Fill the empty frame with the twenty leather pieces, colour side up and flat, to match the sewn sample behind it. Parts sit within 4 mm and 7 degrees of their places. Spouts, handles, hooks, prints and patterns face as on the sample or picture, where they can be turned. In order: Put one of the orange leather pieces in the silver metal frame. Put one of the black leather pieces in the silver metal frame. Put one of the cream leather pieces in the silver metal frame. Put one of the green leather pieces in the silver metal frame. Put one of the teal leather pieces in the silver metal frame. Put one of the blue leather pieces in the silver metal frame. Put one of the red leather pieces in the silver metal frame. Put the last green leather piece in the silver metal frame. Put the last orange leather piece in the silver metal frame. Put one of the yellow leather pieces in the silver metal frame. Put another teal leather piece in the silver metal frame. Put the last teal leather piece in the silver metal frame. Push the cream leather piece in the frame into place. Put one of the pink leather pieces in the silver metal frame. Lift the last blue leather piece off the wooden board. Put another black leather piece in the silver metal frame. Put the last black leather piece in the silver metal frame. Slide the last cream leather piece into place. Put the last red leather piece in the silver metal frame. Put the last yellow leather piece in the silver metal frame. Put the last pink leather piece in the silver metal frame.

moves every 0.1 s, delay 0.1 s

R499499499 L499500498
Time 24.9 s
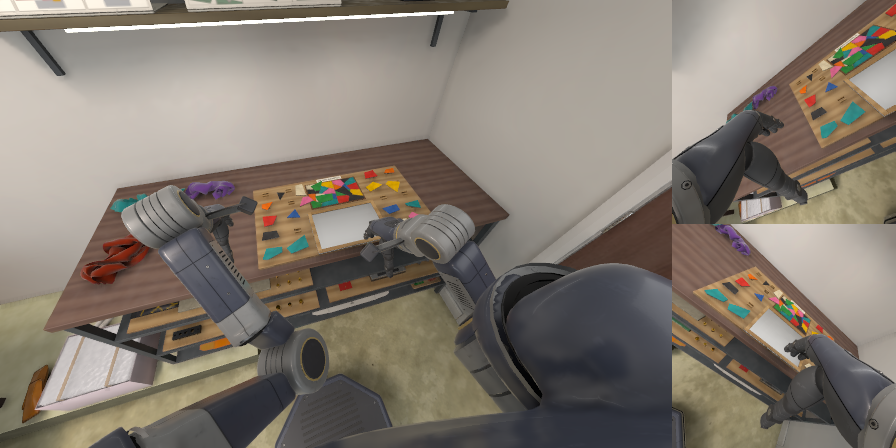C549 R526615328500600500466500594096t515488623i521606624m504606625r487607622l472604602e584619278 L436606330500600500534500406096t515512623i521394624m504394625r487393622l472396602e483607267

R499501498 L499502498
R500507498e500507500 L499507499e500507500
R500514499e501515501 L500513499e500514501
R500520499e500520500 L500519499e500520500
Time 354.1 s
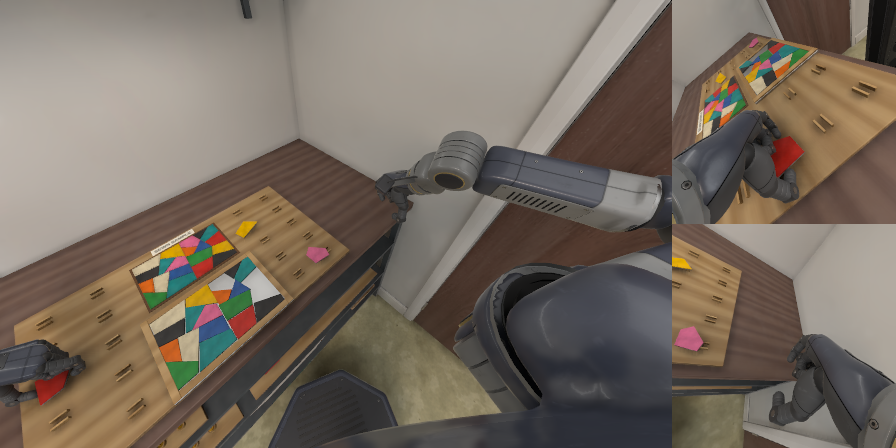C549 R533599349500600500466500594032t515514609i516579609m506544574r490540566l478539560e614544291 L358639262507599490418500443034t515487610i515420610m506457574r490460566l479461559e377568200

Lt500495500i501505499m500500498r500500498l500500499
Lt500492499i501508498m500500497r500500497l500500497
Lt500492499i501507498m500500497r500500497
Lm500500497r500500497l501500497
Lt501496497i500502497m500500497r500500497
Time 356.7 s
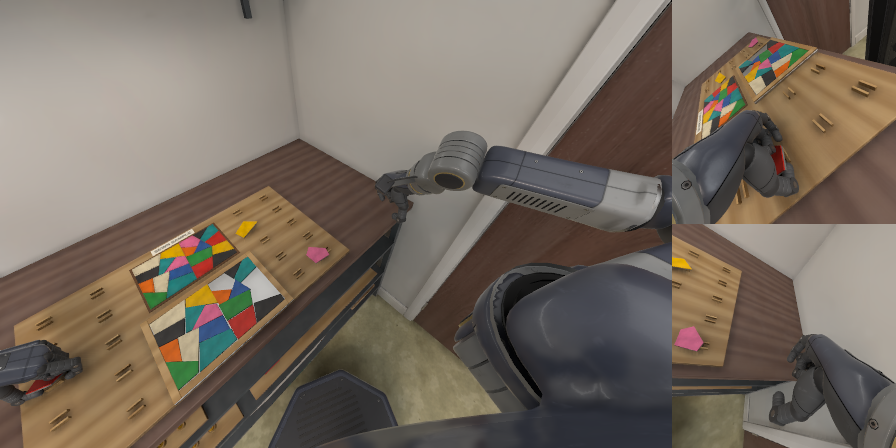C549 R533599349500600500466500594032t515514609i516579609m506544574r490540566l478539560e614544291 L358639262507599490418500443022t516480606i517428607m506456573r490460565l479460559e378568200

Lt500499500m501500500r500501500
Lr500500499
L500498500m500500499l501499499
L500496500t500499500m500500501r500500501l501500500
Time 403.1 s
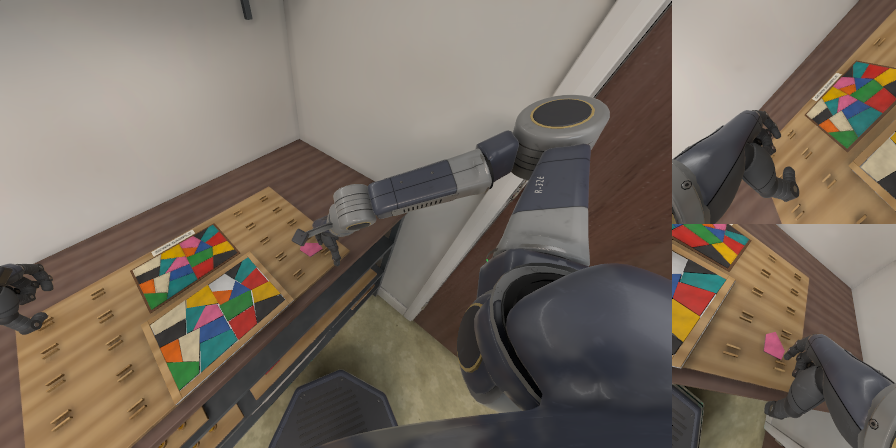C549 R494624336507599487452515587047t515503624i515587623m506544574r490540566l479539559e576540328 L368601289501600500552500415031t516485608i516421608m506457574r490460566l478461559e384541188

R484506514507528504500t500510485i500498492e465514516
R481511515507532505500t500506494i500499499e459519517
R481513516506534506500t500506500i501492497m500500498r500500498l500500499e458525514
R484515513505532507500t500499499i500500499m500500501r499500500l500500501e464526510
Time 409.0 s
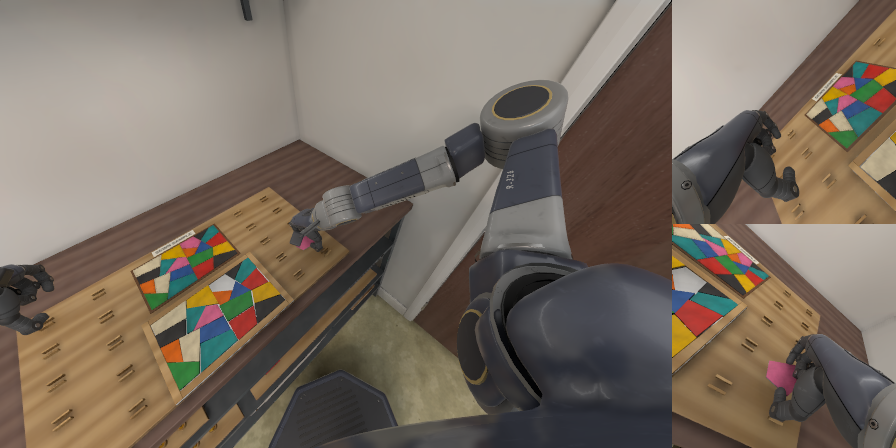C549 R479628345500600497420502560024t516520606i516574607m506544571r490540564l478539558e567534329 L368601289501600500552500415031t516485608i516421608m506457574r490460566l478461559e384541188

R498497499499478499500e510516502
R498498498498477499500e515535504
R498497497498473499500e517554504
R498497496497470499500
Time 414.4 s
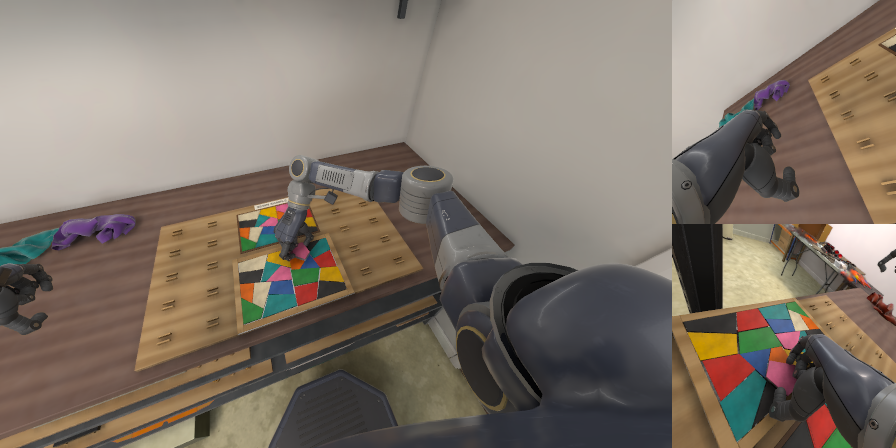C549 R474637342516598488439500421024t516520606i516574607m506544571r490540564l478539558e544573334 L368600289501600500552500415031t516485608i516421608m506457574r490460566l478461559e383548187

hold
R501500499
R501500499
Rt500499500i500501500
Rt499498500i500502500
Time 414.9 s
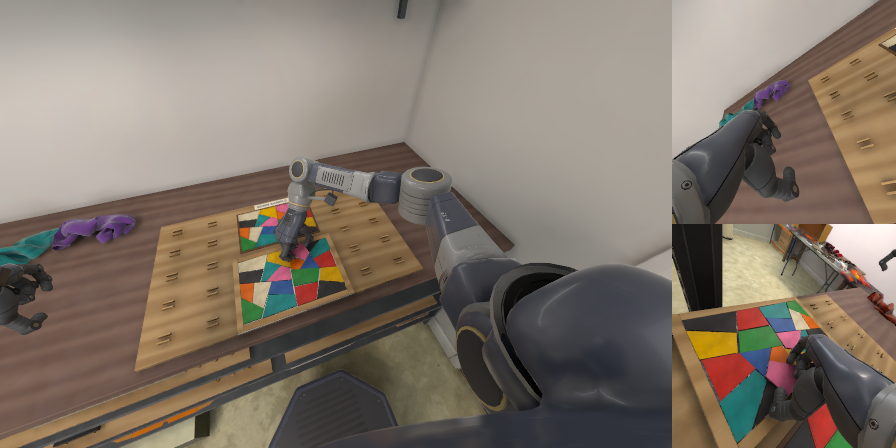C549 R474637342516598488439500421024t516520606i516574607m506544571r490540564l478539558e544573334 L368600289501600500552500415031t516485608i516421608m506457574r490460566l478461559e383548187

Rt499496502i499504500
Rt500497501m500500501r500500501l500500501
Rm500500502r500500502
Ri500501501m500500502
Rt500499500m500500502l501500501
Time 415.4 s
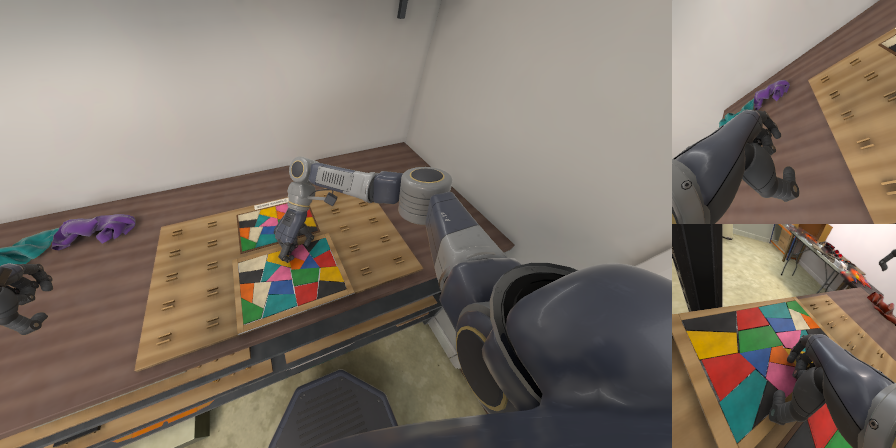C549 R474637342516598488439500421030t516516607i516578608m506543573r490540565l478539559e544573334 L368600289501600500552500415031t516485608i516421608m506457574r490460566l478461559e383548187

R501495499r500500501
R502490499e500492502
R507480501
R514472502
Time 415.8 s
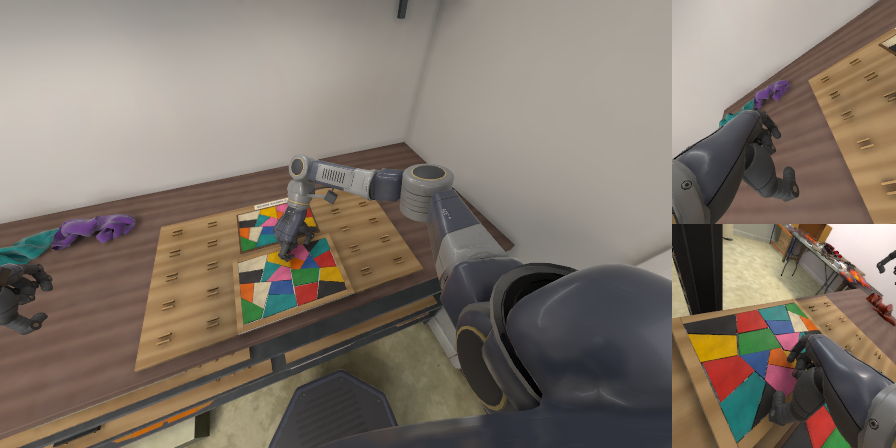C549 R475634342516598489439500421031t516515607i516579608m506543574r490540566l479539559e545571334 L368600289501600500552500415031t516485608i516421608m506457574r490460566l478461559e383548187

R522472503500500500500
R527476505
R526483505e518489500
R521490503
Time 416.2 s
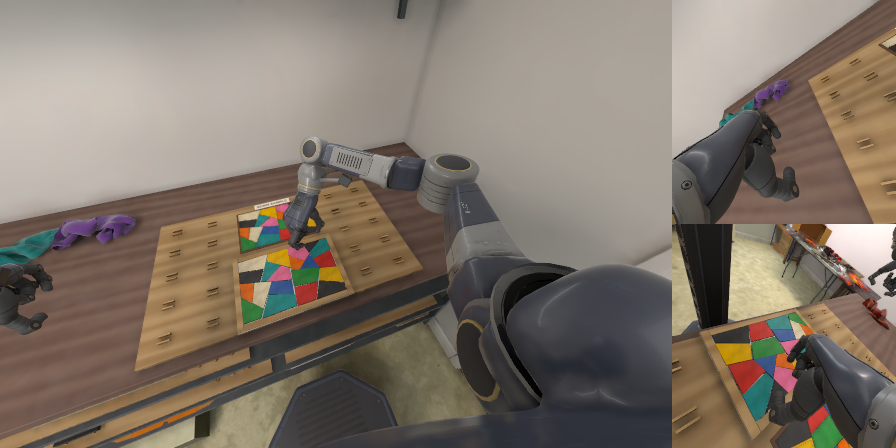C549 R485623344515598489439500421031t516515607i516579608m506543574r490540566l479539559e555565335 L368600289501600500552500415031t516485608i516421608m506457574r490460566l478461559e383548187

R512495501
R504498500
hold
hold
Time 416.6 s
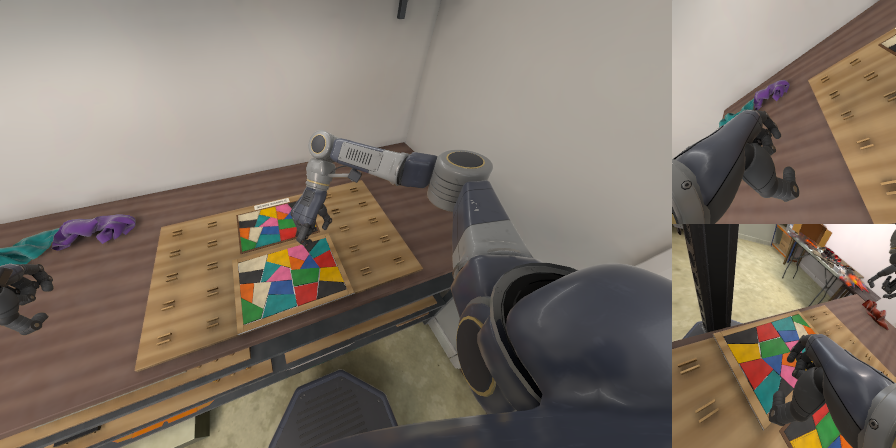C549 R488621345516598489439500421031t516515607i516579608m506543574r490540566l479539559e557564335 L368601289501600500552500415031t516485608i516421608m506457574r490460566l478461559e383548187

R509497501501507499500
R519493503503515499500
R530490505505524499500e549491487
R539488507506531499500e560486479
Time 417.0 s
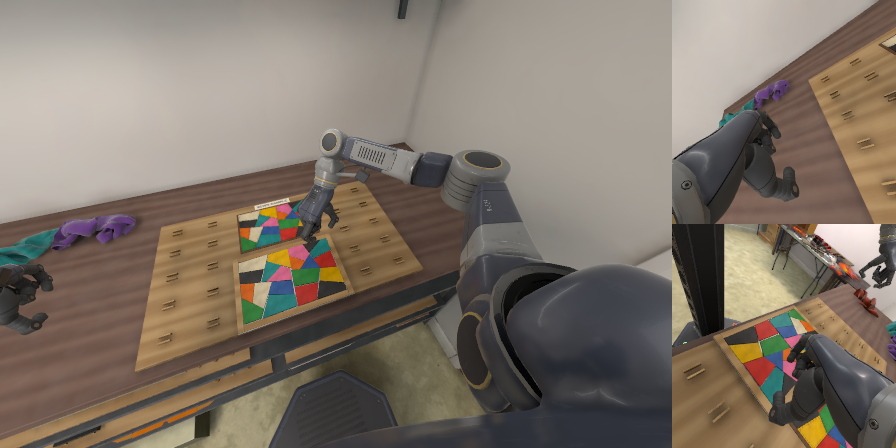C549 R493620346515598489428504431031t516515607i516579608m506543574r490540566l479539559e564563333 L368601289501600500552500415031t516485608i516421608m506457574r490460566l478461559e384548187

R546486508507537499500e566485469
R548485509507540499500e564484461
R548485509507541500500e555482457
R548486509506541500500e548479453
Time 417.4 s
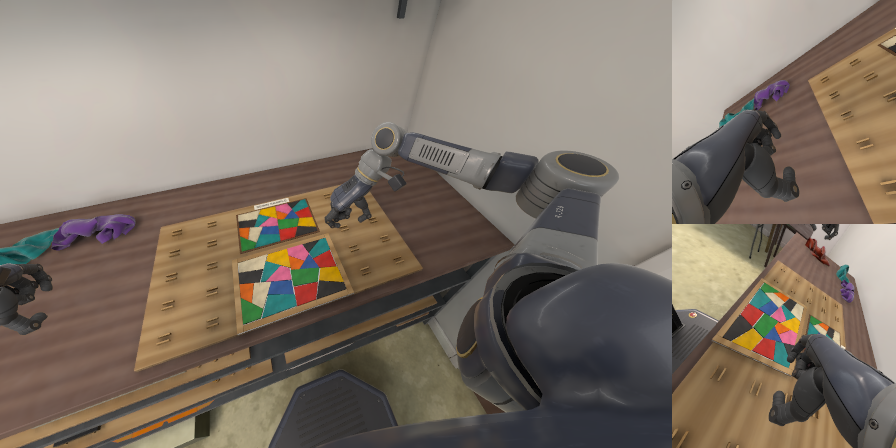C549 R512614350511599492402510482031t516515607i516579608m506543574r490540566l479539559e591557321 L368600289501600500552500415031t516485608i516421608m506457574r490460566l478461559e383548187

R549486509505541500500e540477451
R549485509505541500500
R549486509505541501500
R549487509505542501500
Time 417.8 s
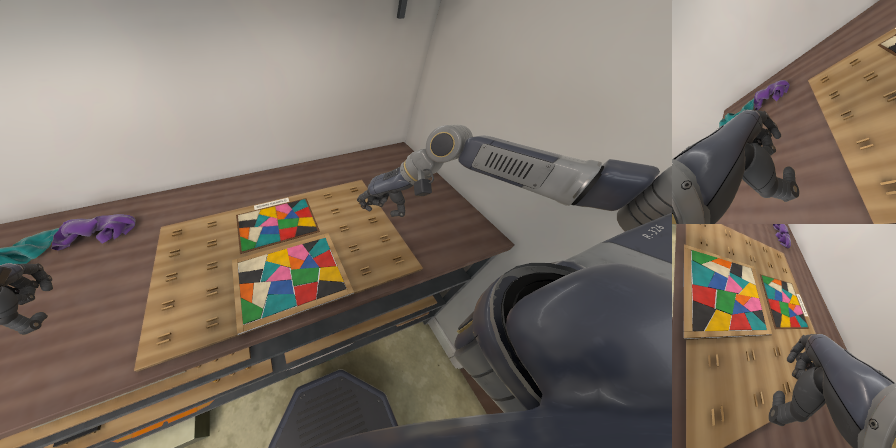C549 R536606356506600496414507551031t516515607i516579608m506543574r490540566l479539559e612544294 L368600289501600500552500415031t516485608i516421608m506457574r490460566l478461559e383548187

R548487508504542501500e513484459
R547486508503541501500e510493466
R543487508503537502500e507500474
R537489507502532502500e505501481
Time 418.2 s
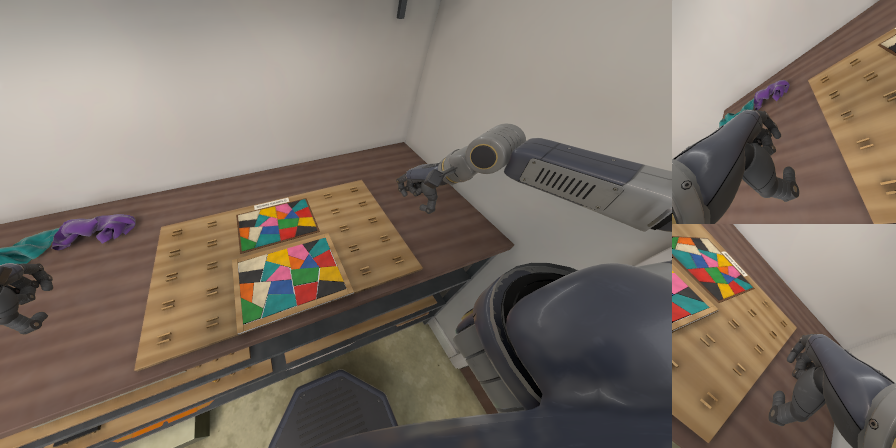C549 R554602359503600498453503588031t516515607i516579608m506543574r490540566l479539559e616540281 L368600289501600500552500415031t516485608i516421608m506457574r490460566l478461559e383548187

R528492505501524502500e502499489
R520494504501517501500e501502495
R511497501501509500500
hold
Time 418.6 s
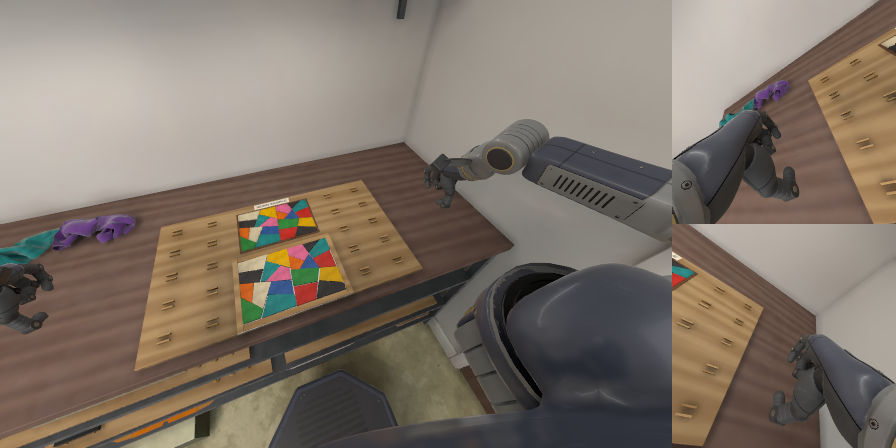C549 R565599362500600500485500599031t516515607i516579608m506543574r490540566l479539559e618541274 L368600289501600500552500415031t516485608i516421608m506457574r490460566l478461559e383548187

R500499499
hold
hold
hold
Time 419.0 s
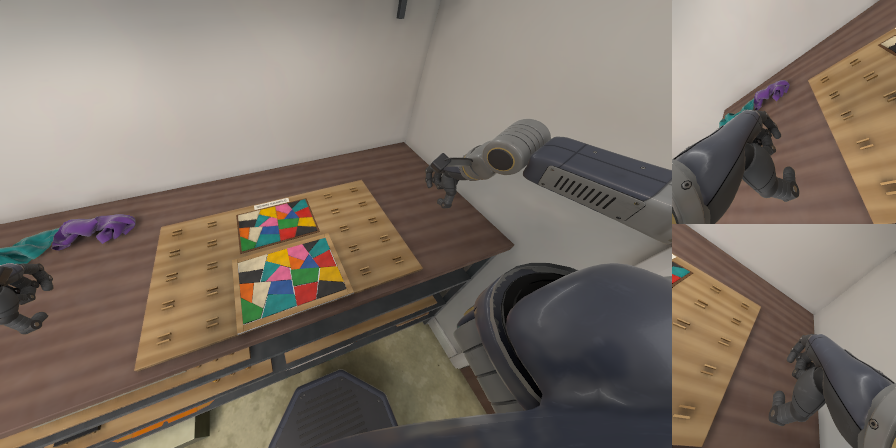C549 R565598362500600500484500599031t516515607i516579608m506543574r490540566l479539559e618541274 L368600289501600500552500415031t516485608i516421608m506457574r490460566l478461559e383548187

hold
hold
hold
hold
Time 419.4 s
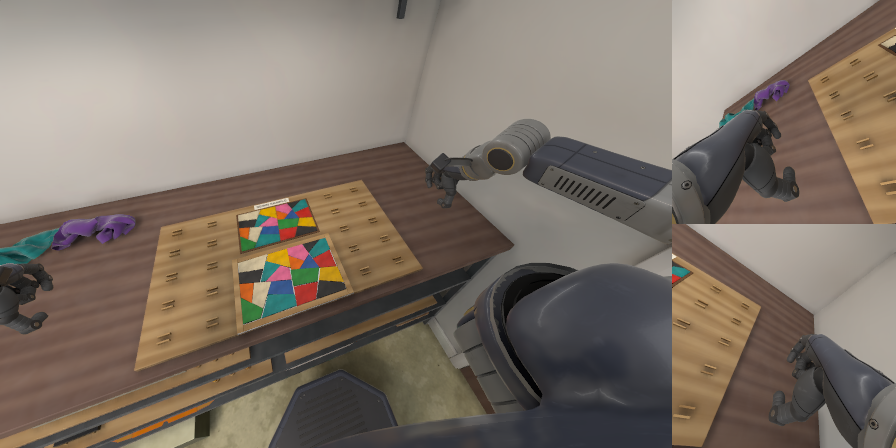C549 R565598362500600500484500599031t516515607i516579608m506543574r490540566l479539559e618541274 L368600289501600500552500415031t516485608i516421608m506457574r490460566l478461559e383548187

done
